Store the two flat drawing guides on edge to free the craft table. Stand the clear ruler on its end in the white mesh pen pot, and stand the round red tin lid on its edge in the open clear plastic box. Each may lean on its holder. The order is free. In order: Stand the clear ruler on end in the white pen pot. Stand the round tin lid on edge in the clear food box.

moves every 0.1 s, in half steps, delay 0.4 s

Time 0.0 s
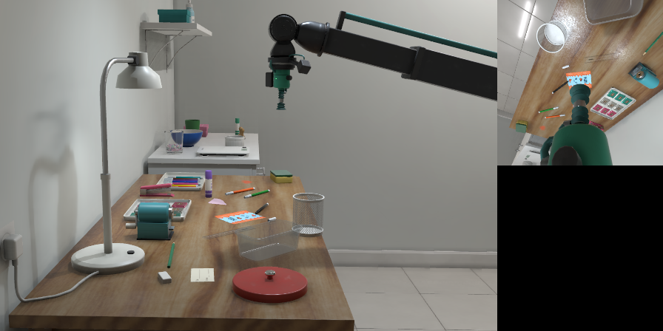C510 R521524604500600500429500429040e546481605

hold
R496506500
R488518500
R471538499500498500500
R457560498500494500500
R445576498500492500500
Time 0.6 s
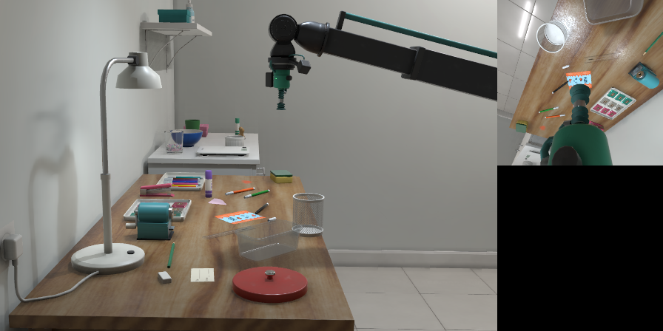C510 R521524604500600500429500429040e546482605

R441582498500490500500
R441582498500490500500
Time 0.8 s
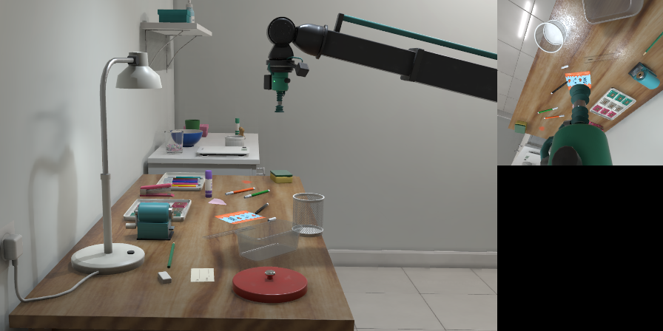C510 R520526604500600500429500429040e545483605

R441582498500490500500
R441582498500490500500
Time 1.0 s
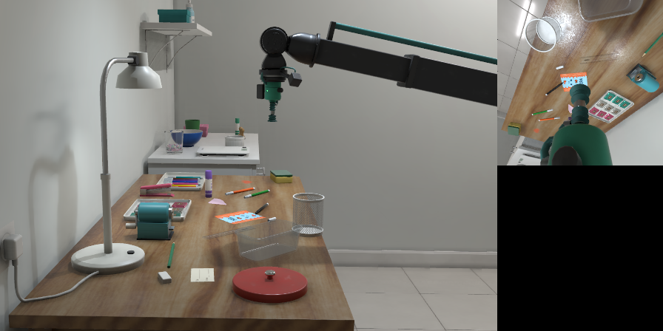C510 R515533604500600500431500428040e540488604

R441584498500488500500
R442582497500488500500
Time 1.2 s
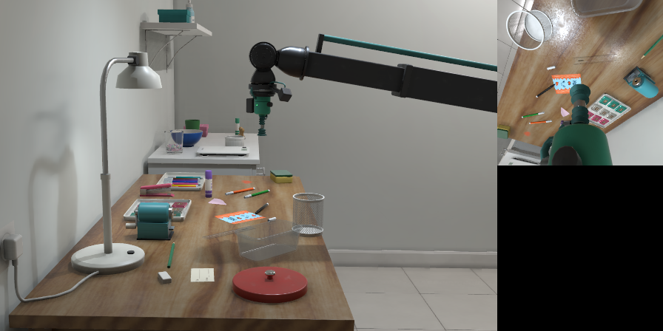C510 R510540603500600500433500426040e534496604

R442584497499490503500
R445584498499490503500
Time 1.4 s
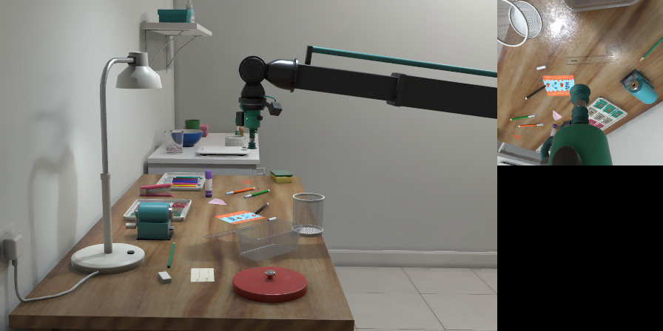C510 R502551603500600500436500423040e528503604

R451588499500490500500
R456594501500490500500
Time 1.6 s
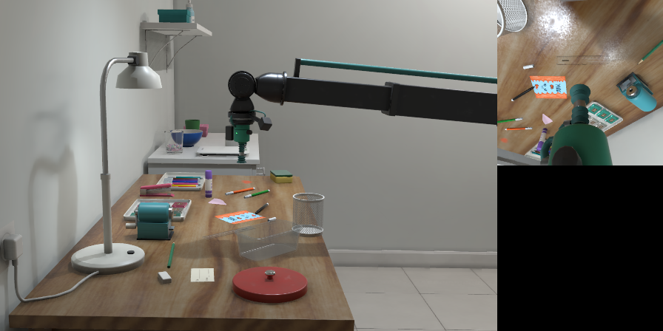C510 R496560603501600500440501420040e522511604

R465594500500490500500
R476590498
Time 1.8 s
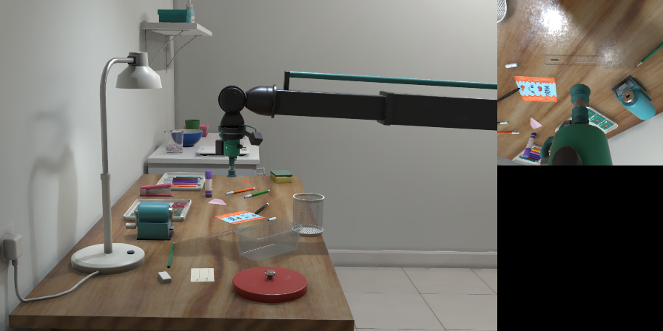C510 R490568602500600500443500418040e516519603

R486576499
R493556500
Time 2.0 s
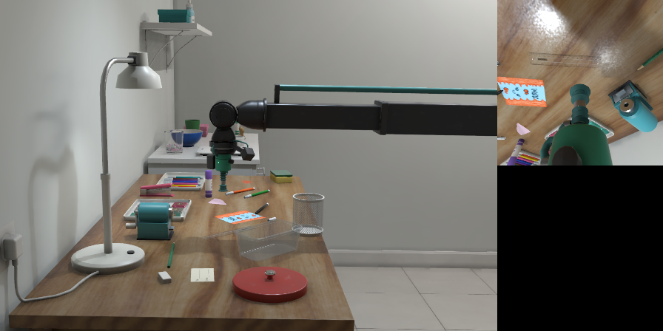C510 R485578602500600500446500416040e511527603

R498538501
R500518500
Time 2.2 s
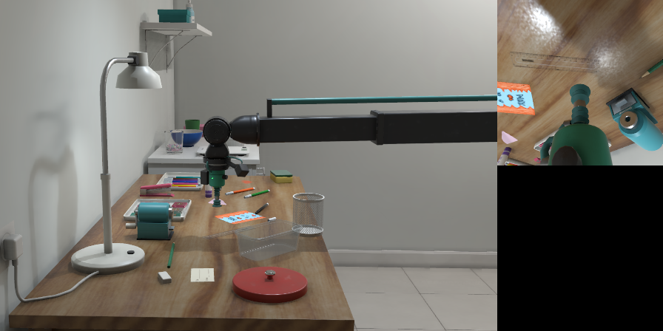C510 R481588602500600500449500414040e507536603

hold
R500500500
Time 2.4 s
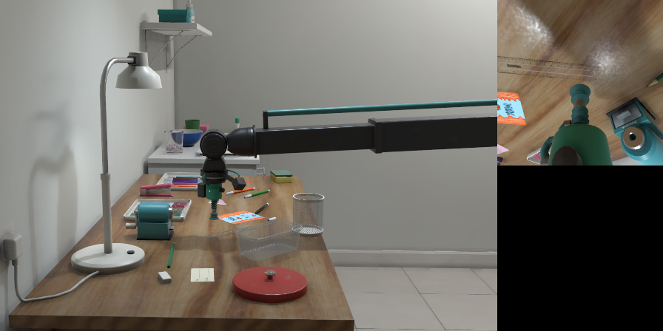C510 R480595602500600500449500414040e505544603

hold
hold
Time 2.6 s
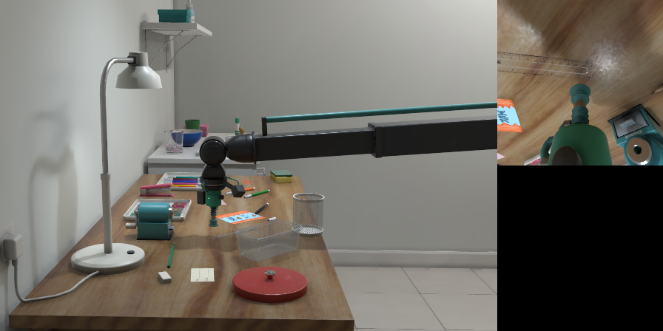C510 R480599602500600500449500414040e505548603

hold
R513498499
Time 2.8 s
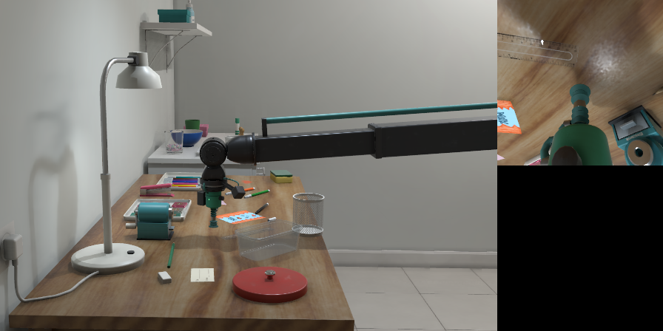C510 R480599602500600500449500414040e505549603

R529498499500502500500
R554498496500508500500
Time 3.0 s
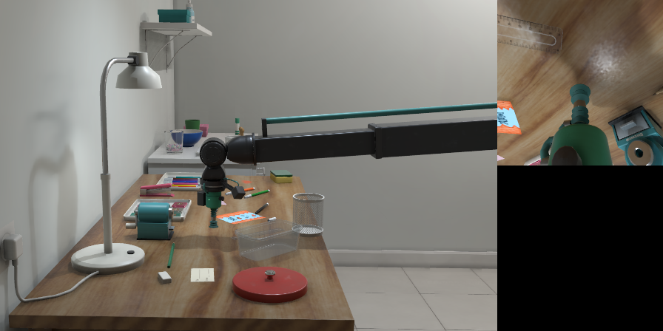C510 R480599602500600500449500414040e505549603

R570500496500512500500
R572502496500512500500
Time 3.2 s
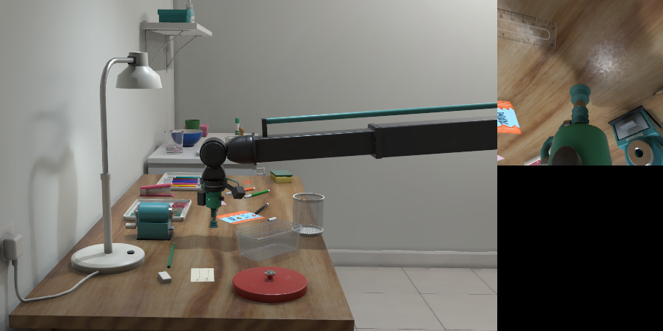C510 R480599602500600500449500414040e505549603

R565504496500510500500
R545506497500506500500
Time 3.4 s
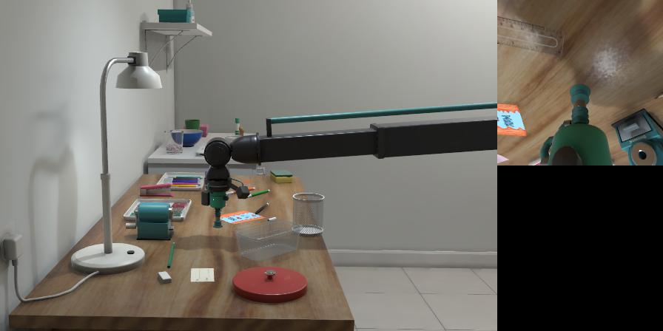C510 R484599602500600500448500415040e508549603

R527508498
R512506500
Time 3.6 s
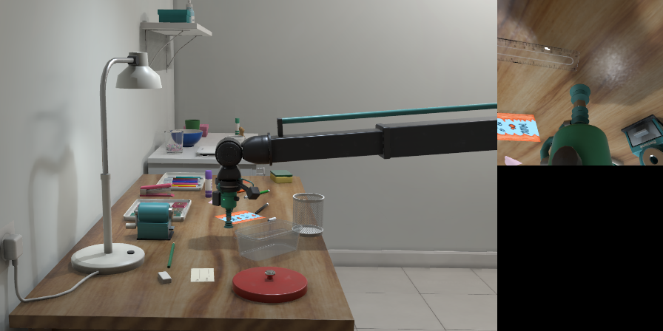C510 R492599601500600500444500417040e514549602

hold
R500500500
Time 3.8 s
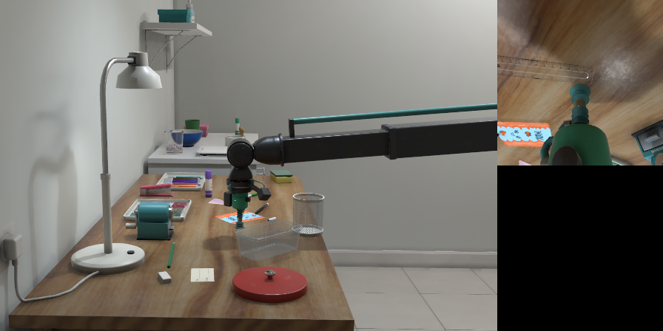C510 R498599601500600500441500419040e522549602

hold
R500500500
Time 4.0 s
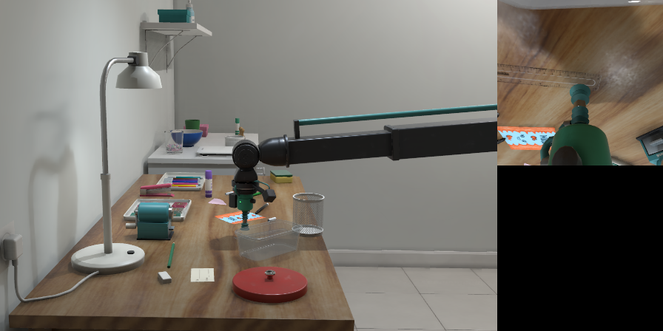C510 R500600601500600500441500419040e525550602

R500504500500502500500
R501510502
R503516501
R503518501
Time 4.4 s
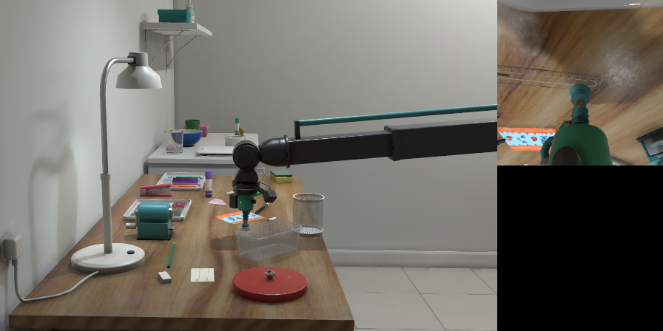C510 R500600601500600500441500419040e525550602

R501518502
R501514502
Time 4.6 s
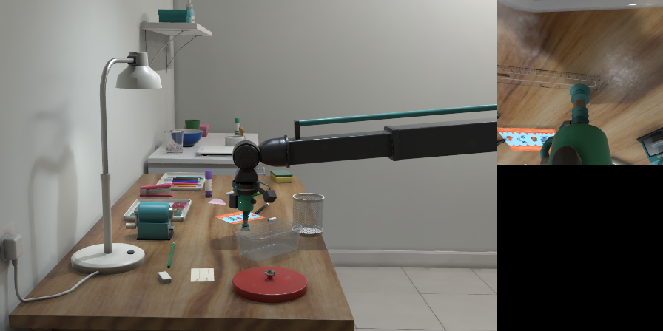C510 R500601601500600500441500419040e525550602

R500510500
R500506500
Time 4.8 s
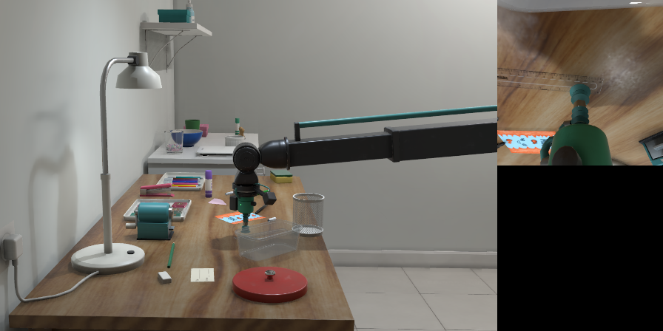C510 R501602601500600500440500420040e525552602

hold
R500502500500500500460
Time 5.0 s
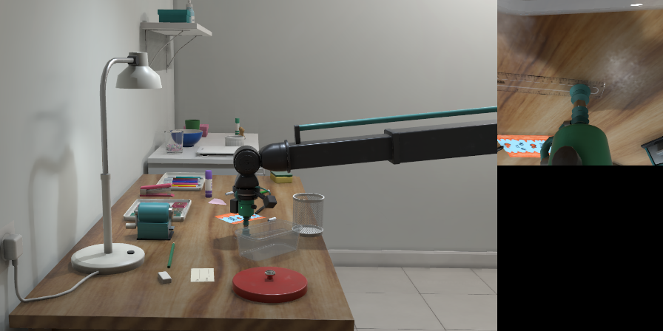C510 R501604601500600500440500420040e525553602

hold
hold
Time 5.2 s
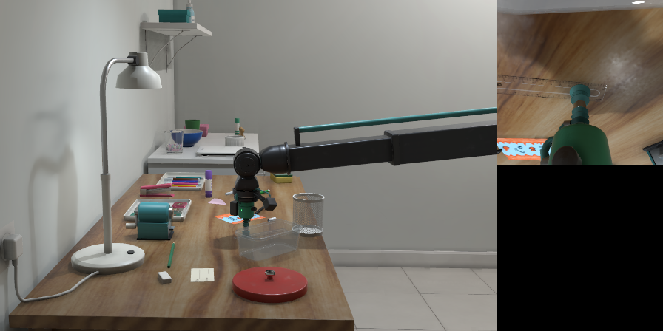C510 R501605601500600500440500420040e525554602

hold
hold
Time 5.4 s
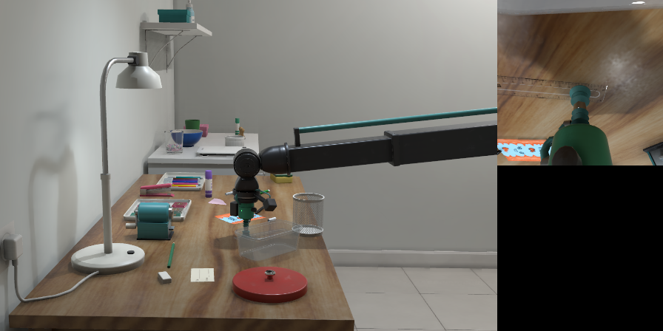C510 R501606601500600500440500420040e525555602

hold
hold
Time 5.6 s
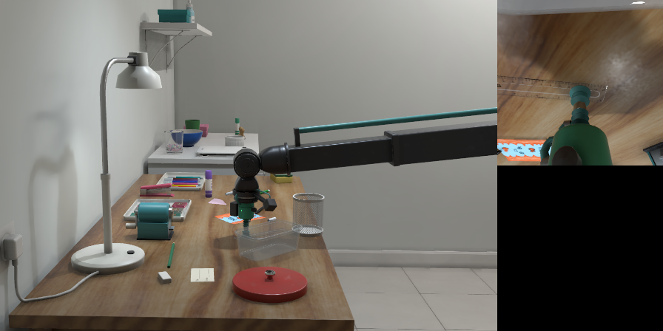C510 R501606601500600500440500420040e525555602

hold
R496486500
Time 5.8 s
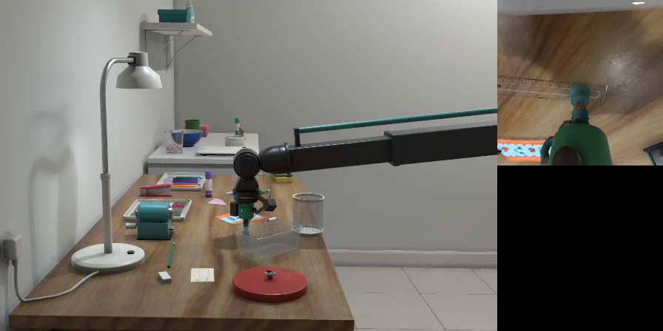C510 R501606601500600500440500420000e525555602

R492470502498500501500
R494446501491498508500
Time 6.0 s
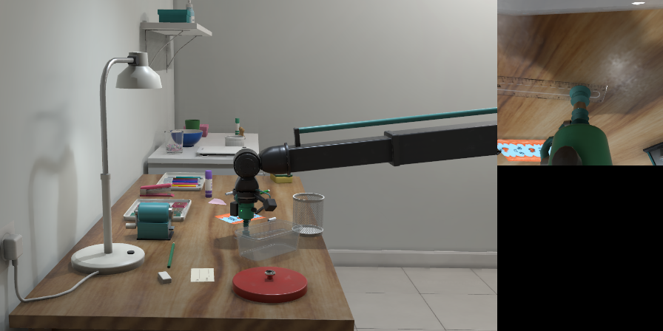C510 R501606601500600500440500420000e525555602

R499432498484494516500
R505424497478492522500
R508426498475492524500
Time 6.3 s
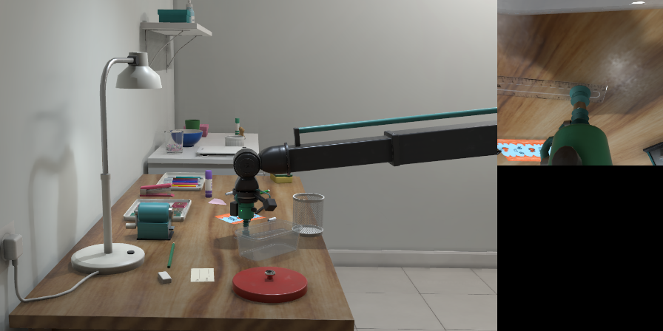C510 R500605601500600500440500420000e525554602

R509432499473492525500
R510432501473492525500
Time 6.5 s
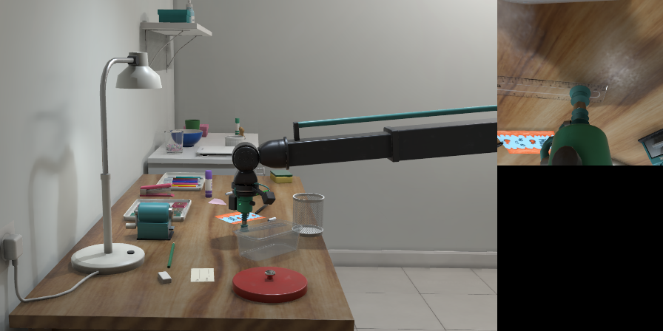C510 R500602601499600499440499420000e525550603

R514434503473492525500
R516434504475492524500
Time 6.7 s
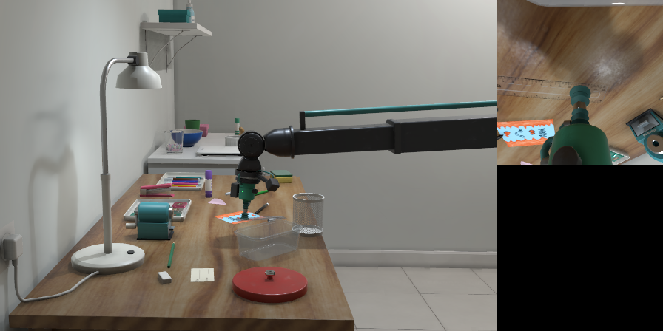C510 R500592601491599490444486418000e529543606

R517434506475490524500
R520434507474490527500
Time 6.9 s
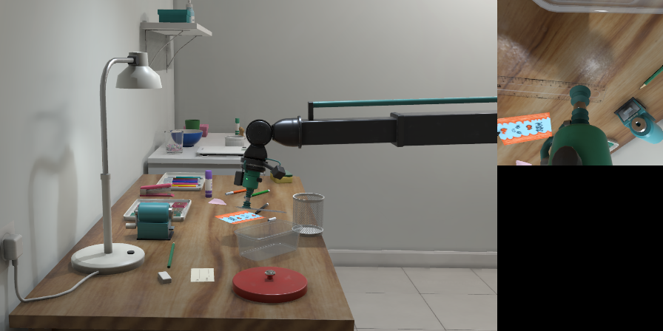C510 R501585601482596480448474419000e534537610

R521438508474492527500
R524440509475492524500
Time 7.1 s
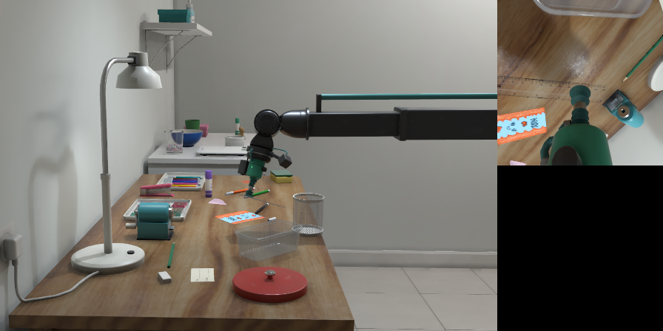C510 R502579601476593473452464420000e540533615

R528442511475492524500
R531444509473492525500
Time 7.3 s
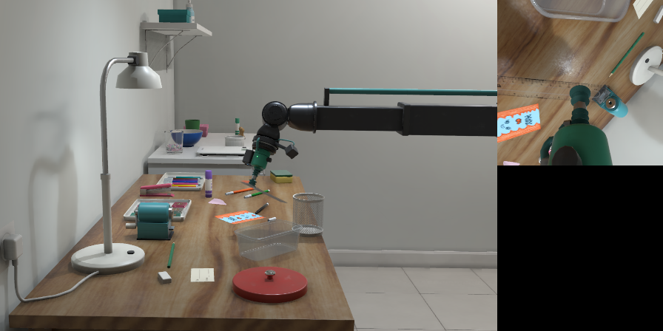C510 R504571601468587462460451423000e545529619

R536448509473490525500
R540454509473490525500
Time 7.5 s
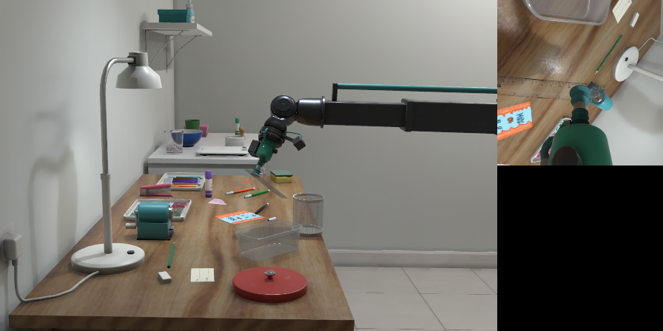C510 R506566602462581455466443426000e550526623

R544460507473492525500
R548466506473492525500
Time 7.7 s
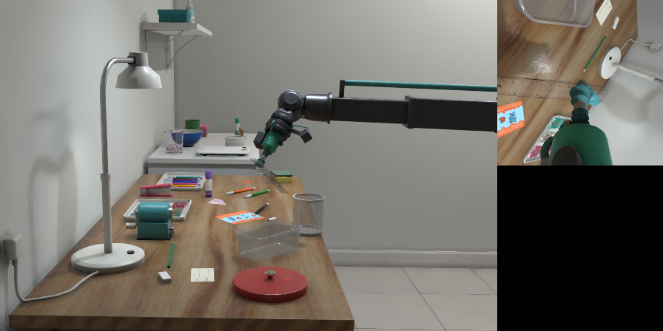C510 R509558603456571445475431432000e555524628

R549476503475490524500
R550484505475490524500
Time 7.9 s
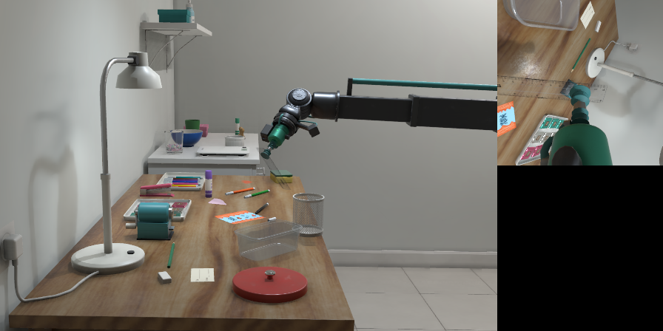C510 R512554604453563439481425437000e561524632

R551488507475492524500
R552492506475492524500
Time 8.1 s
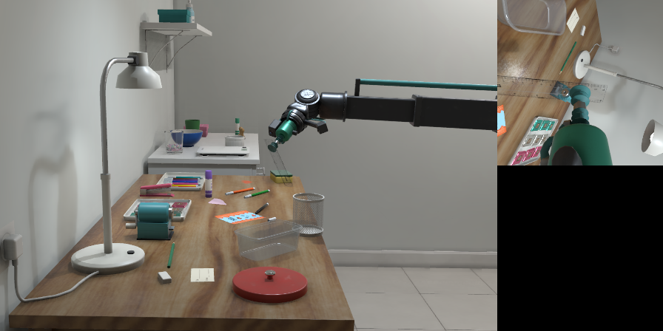C510 R517548605449550430493416446000e567525636

R547500504477492521500
R542506503481494519500
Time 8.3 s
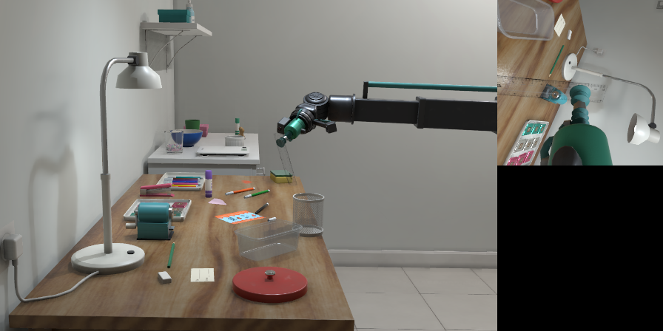C510 R523545606447539424502412453000e573527638

R528512500488496512500
R516516495
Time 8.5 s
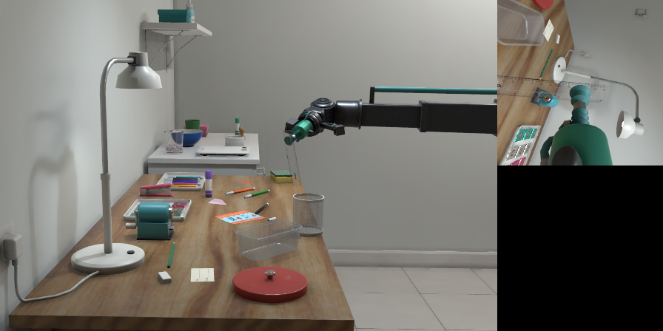C510 R528544606447527420512408462000e578531641

R506512494
hold
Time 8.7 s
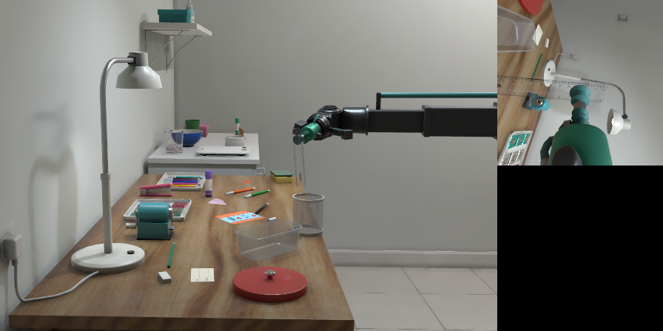C510 R533543607447516416520407470000e583535643

hold
hold
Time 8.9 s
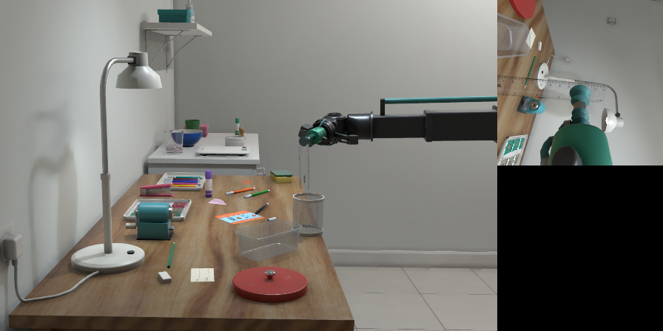C510 R536544607448510415524406474000e586539643

R501512502
R501526502
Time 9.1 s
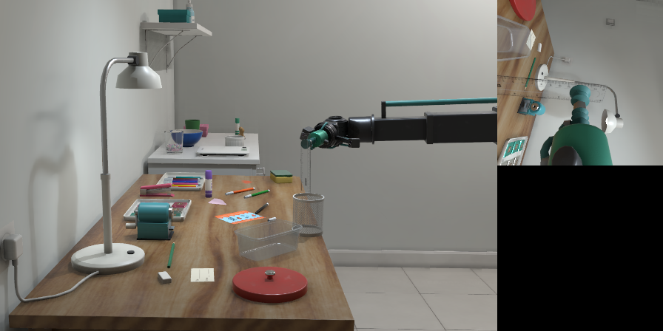C510 R537546606448508415525406475000e587540643

R498546501
R498560501
R500568500
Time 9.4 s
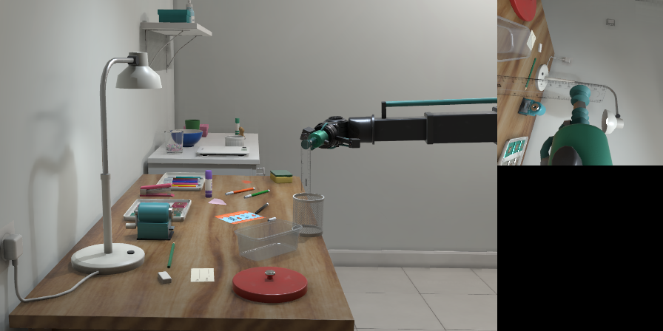C510 R537546606448509415525406475000e587540643

R500568500
R500562500
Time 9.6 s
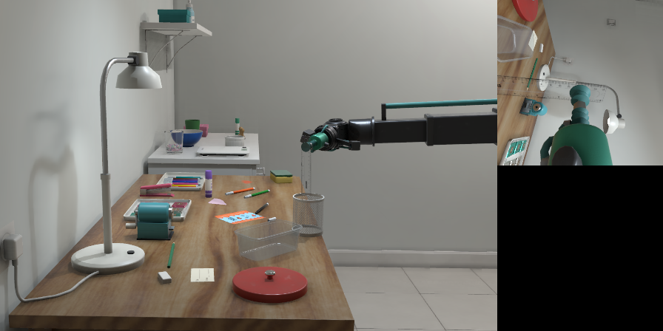C510 R537549606448509415525406475000e587543643

R500554500
R500544500
